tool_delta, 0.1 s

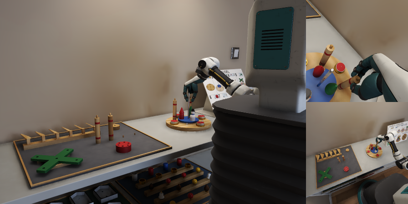R 207 259 1344, -2 100 -2, -78 0 62, 13, tips 14 34 124, 24 61 126, 6 62 125, -10 40 63, -21 39 57. Base. Camera 1205, 0 20 98, 100 0 0

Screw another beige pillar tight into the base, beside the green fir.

R501502500501500558487t501507498i499495498m500495498r500500498l501501498 B500500500
